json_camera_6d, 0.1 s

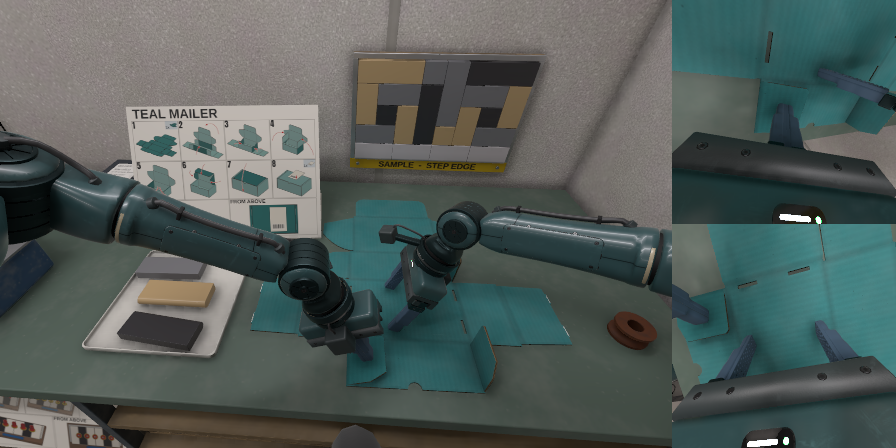R 108 147 598, -38 70 60, 6 -63 77, 83. L 47 206 517, 41 72 56, 91 -29 -30, 0. Base. Camera 1379, 0 -78 -63
{"right": {"position": [0.108, 0.147, 0.598], "rotation": [-0.923, -0.329, -0.201, 0.058, -0.633, 0.772], "gripper": 0.083}, "left": {"position": [0.047, 0.206, 0.517], "rotation": [0.056, -0.634, 0.772, 0.909, -0.287, -0.302], "gripper": 0.000}, "base": [0.000, 0.000, 0.000]}

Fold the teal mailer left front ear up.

{"right": {"position": [0.107, 0.152, 0.602], "rotation": [-0.922, -0.332, -0.198, 0.066, -0.640, 0.766], "gripper": 0.083}, "left": {"position": [0.050, 0.212, 0.523], "rotation": [0.057, -0.637, 0.769, 0.904, -0.294, -0.310], "gripper": 0.000}, "base": [0.000, 0.000, 0.000]}
